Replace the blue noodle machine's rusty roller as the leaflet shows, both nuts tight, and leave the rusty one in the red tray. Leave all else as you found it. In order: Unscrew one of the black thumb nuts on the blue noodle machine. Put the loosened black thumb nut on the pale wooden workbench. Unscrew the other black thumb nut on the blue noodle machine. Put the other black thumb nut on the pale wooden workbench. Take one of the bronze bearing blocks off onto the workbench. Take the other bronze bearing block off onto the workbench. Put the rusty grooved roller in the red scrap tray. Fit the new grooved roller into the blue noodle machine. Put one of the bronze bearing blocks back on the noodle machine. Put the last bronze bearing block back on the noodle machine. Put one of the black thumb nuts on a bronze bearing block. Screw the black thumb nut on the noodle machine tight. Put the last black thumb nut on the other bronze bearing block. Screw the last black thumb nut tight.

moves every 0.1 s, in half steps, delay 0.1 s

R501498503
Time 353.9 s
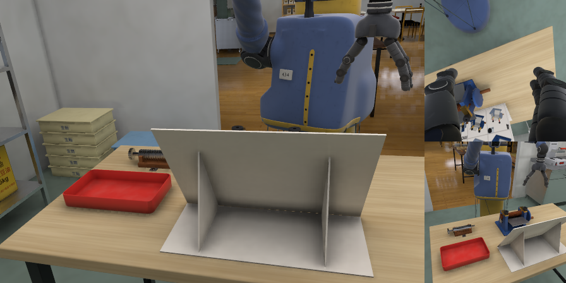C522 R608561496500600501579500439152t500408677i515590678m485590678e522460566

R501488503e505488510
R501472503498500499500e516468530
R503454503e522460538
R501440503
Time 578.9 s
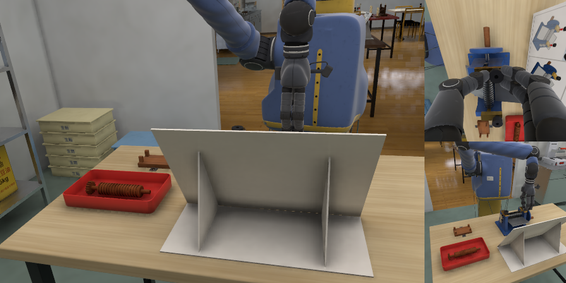C522 R548580464500600500471500404022t500477677i515521677m485521677e482480551

R503500499500412500500t500494500i500506500m500506500
R503498499500404500500t500494499m500506500e515476511
R504496501498406499500t500496500m500503501
R504494501497406501500
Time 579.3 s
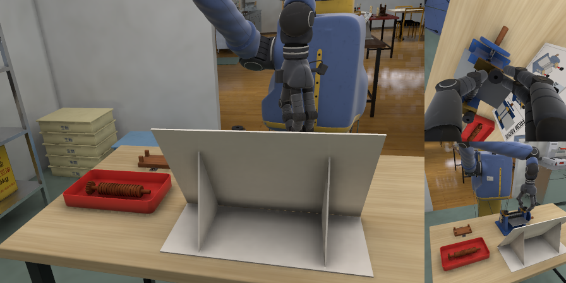C522 R548581463500600500531500405033t500471676i515526677m485527677e485476553

R502498501499402502500e524474512
R503498499499402502500i500501501
R504496499500400500500e526472512
R502496501500400500500
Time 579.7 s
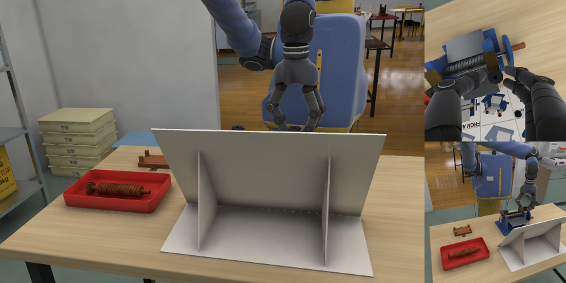C522 R548581464500600500582500443036t500469677i515528677m485528678e489470557

R502496501499402502500e526472512
R504498501499402502500
R504498501500400500500e531472514
R502498501500398500500
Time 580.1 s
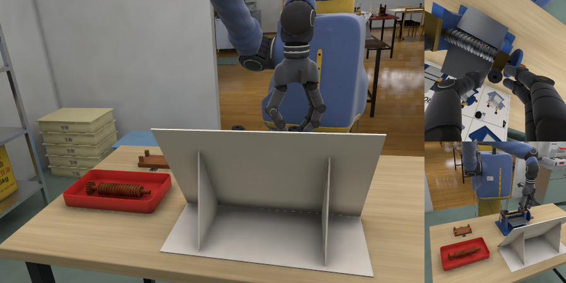C522 R548580463500600500597500526037t500469677i515529678m485528678e496463560

R504496501497398501500
R504496501497396501500e538472514
R502496501500398500500
R504496501500396500500e540474512
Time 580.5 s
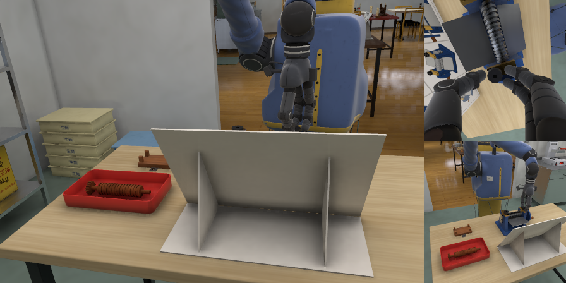C522 R548580463500600500549500587037t500469677i515529678m485528678e504456564

R504498501499398502500
R502498501497396501500
R504498501498392499500e544480514
R501496503500392500500
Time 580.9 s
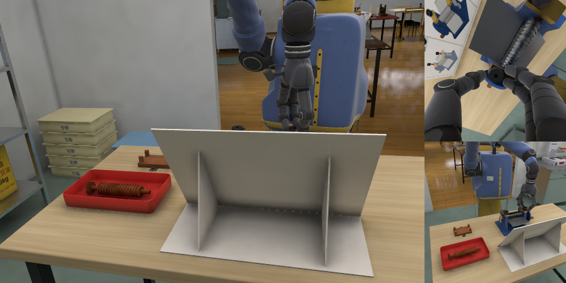C522 R549581463500600500471500596037t500469677i515529678m485528678e514450567

R503496503499392502500
R502496501500396500500
R502498501500400500500
R502498501498404499500
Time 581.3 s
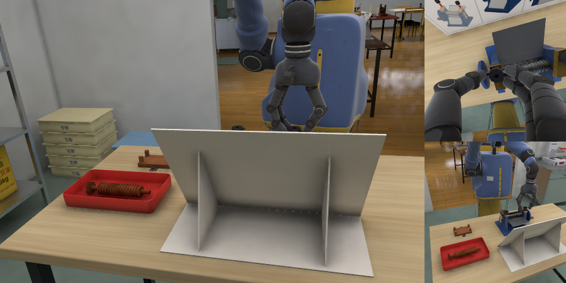C522 R549580464500600500415500552037t500469677i515529678m485528678e525445570

R501498503498406499500e523494501
R501496503499410502500e503500497
R501498503499434502500
R504500501500472500500
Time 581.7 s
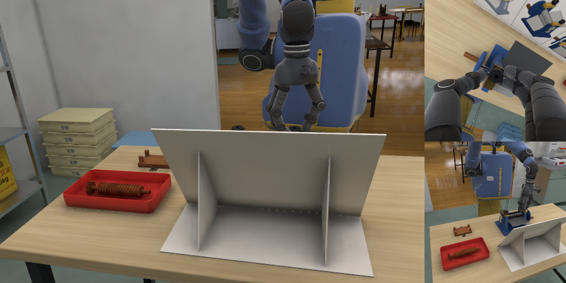C522 R548580464500600500404500473037t500469677i515529678m485528678e531443572

R504498501500494500500
hold
Rt500501500i500498500m500498500
Rt500505500i500494500m500494500
hold
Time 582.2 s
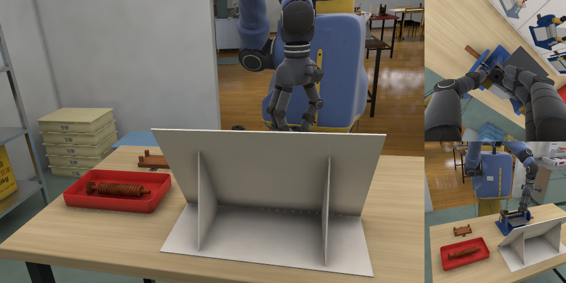C522 R548580464500600500408500460036t500470677i515528678m485528678e531443572

Rt500505500i500494500m500494500
Rt500505500i500495500
Rt500501499i500498499m500498499
Rt500506498i500495498m500494498
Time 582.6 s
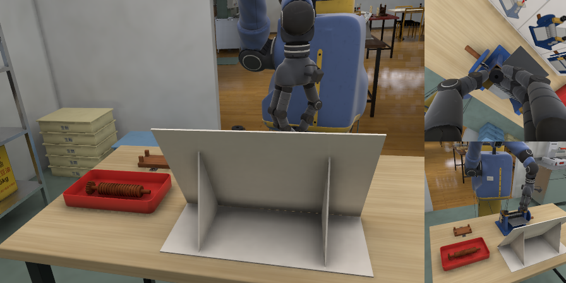C522 R548580464500600500408500461023t500476677i515522679m485522679e531443572

R504498501500514500500t500512495i500490496m500490496e470512489
R504498501500538500500t500518493i500486495m500486495e437522480
R502498501501562498500t500518493i500484494m500484494e422532476
R502498501501580498500m500484494
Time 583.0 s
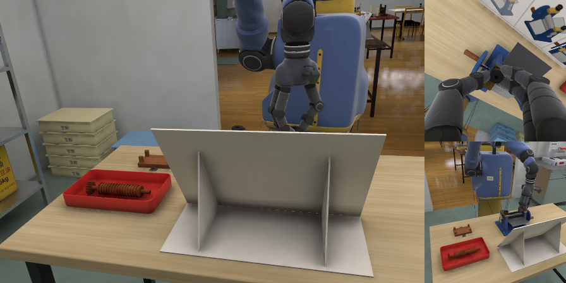C522 R548580464500600500402500479019t500479675i515520677m485520678e525444571

R504496501500590500500
R504498501500596500500i500486495m500486495
R504498501500602500500t500517493
R504498501503604499500t500516494i500487496m500487496
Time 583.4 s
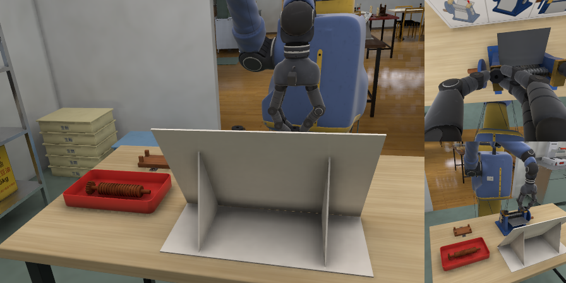C522 R548580463501600499412501548018t500478676i515519677m485519677e512450567

R503498503503604499500
R503498503500602500500t500516494
R503498503500604500500t500515494i500489496m500489496e465532477
R505498504503602499500t500514494i500490496m500490496
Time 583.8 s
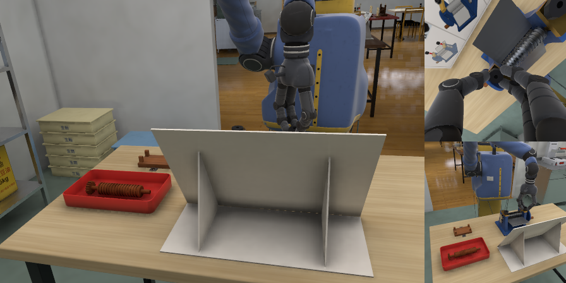C522 R548580463500600499473501596018t500478676i515519678m485519678e502457563

R506498502503602499500t500514495i500491497m500491497
R504500501500600500500t500513495m500492497e473536479
R505500504500598500500t500514495m500491497
R505498504500598500500
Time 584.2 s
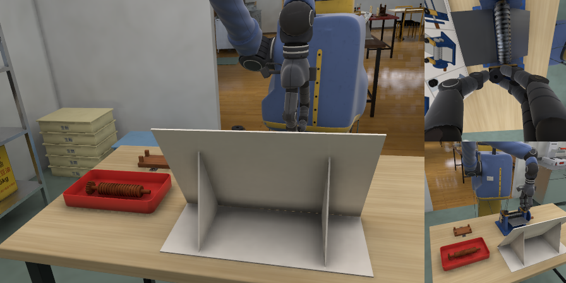C522 R548580463500600499549501587019t500477676i515519677m485518678e494464560

R504500501503592499500e484526483
R506500502503584499500e493516487
R506500502500584500500
R506500502500590500500e480530483
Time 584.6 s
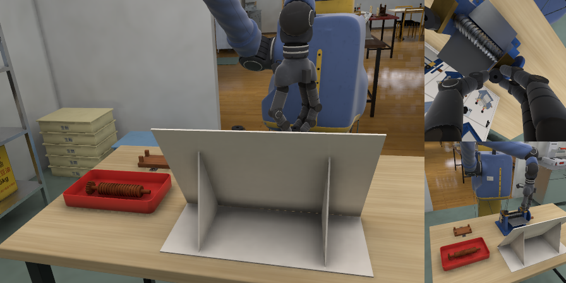C522 R548580463500600500593500536019t500477676i515518677m485518678e490469557

R504500501501594498500t500513495i500493497m500493497
R506500502501596498500e481534481
R505500504501596498500
R506500502500596500500t500515495i500491497m500491497e486532483
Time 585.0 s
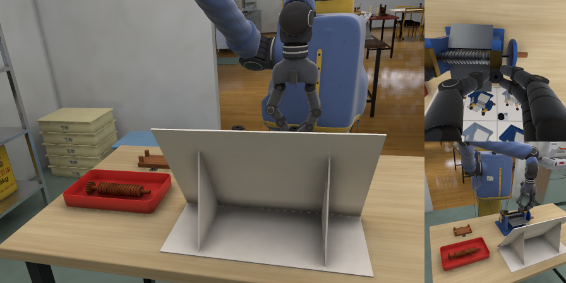C522 R548580463500600499593500464019t500477676i515519677m485519678e485475554

R506500502502596501500t500516494i500490497m500489496
R506500502501594498500t500516494i500489496m500488496e486530483
R506500502501594498500
R506500502500596500500m500489496
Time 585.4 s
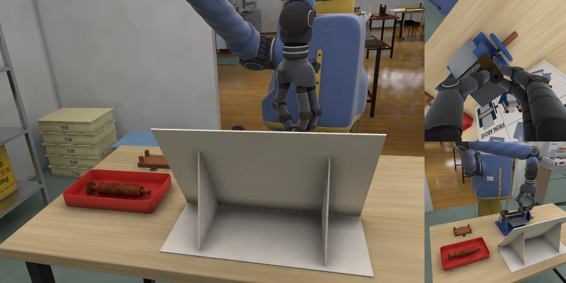C522 R548580464500600500545500411019t500478676i515519677m485519678e482481551

R506500500500592500500t500515494e492526487
R506500502500586500500e496514492
R504500501500580500500t500514495i500490497e504494501
R504500501500552500500m500489496
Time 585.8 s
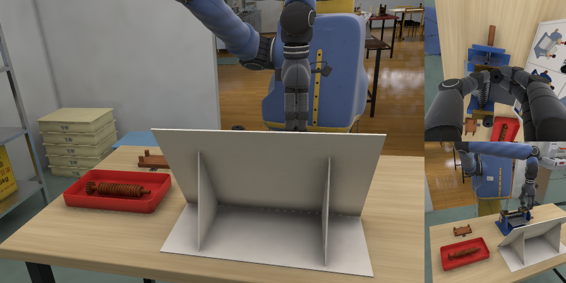C522 R548580464500600500478500402018t500478676i515519677m485519678e480485549

R504500501500518500500
hold
hold
R504500501500496500500t500507497i500494498m500494498e507490504
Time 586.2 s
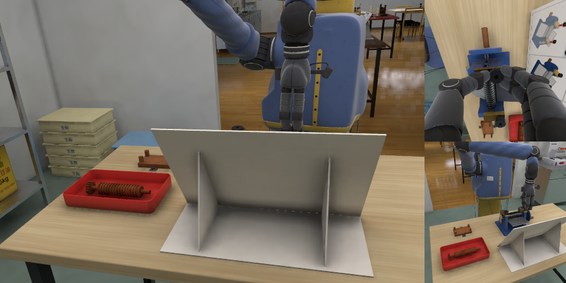C522 R548580464500600500463500407019t500479676i515520678m485519678e480484550

R504500499500490500500t500501500i500499500m500499500e512480508
R504500501500476500500t500499500i500501500m500501500e512482508
R502500501500458500500t500498500i500503500m500503500
R502500501500434500500t500497500i500504500m500504500
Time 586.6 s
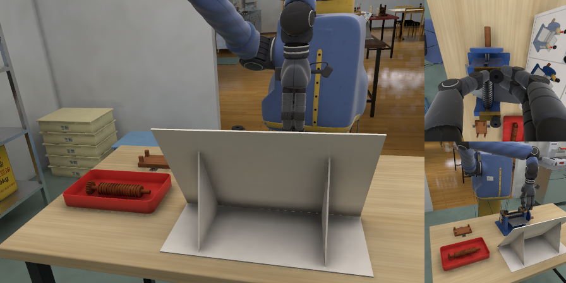C522 R548580464500600500475500403022t500477676i515521678m485520678e483480552

R503498499500412500500t500494500i500507500m500507500
R502496501499404502500t500493500m500508500e514478509
R504496501499404502500t500494500m500505500
R504496501500404500500t500499500m500502500e517474512
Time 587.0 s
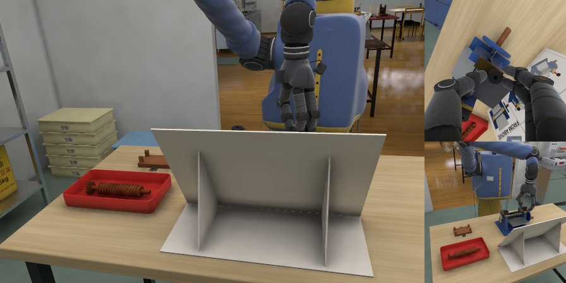C522 R548581464500600500540500408035t500470676i515527678m485528678e485476553

R502498501500404500500
R502496501500404500500e521472513
R503498499500404500500
R503496499497402501500e526472512
